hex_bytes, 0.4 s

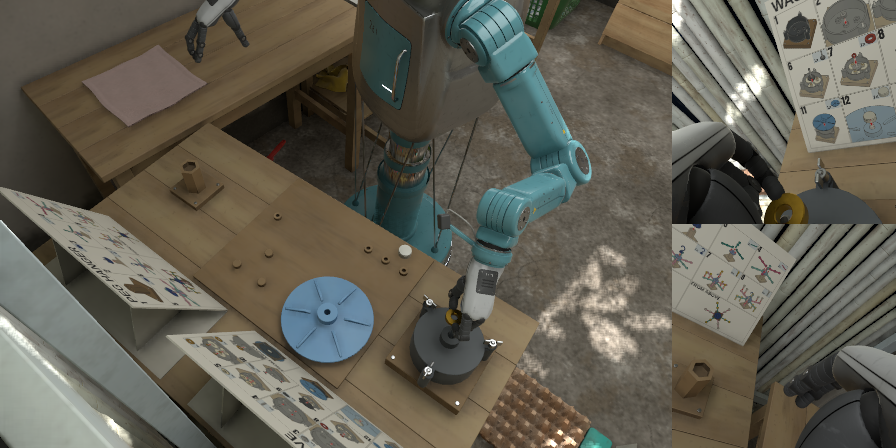R -260 662 973, 0 100 0, -88 0 -48, 96, tips 15 -12 123, 21 106 124, 4 106 125. L 220 806 367, -21 98 -1, 4 2 100, 15, tips 17 -26 107, 17 -66 108, 7 -44 63. Camera 973, 1 81 58, 100 -1 0

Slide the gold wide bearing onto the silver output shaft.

8008008008008008000008008008008008008008008008007AE7BF80E800800800FFE800800800800800800800800800
